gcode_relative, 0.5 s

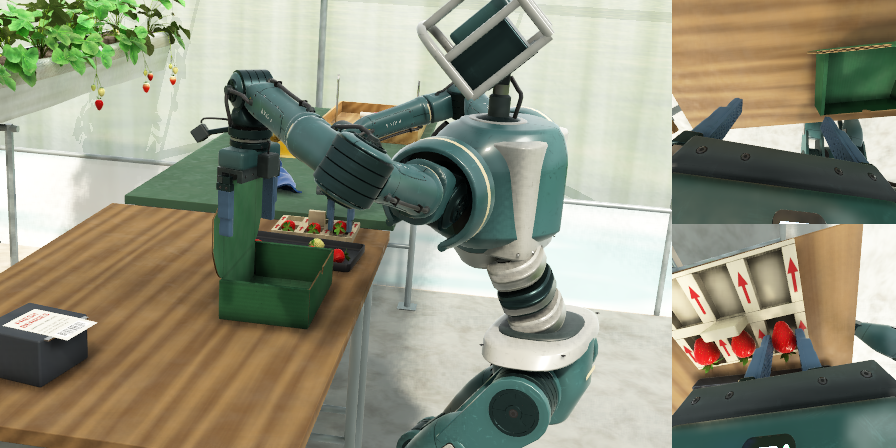R 456 -243 33, 0 0 -100, -95 -33 0, 32. L 302 379 217, 0 0 -100, 0 -100 0, 110. Base. Camera -493 1601 643, 44 -85 -28, -88 -48 5

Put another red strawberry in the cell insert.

T1 G91 G1 X0.1 Y-0.1 Z-3.1 A-0.3 B0.1 C-0.3 S43.6
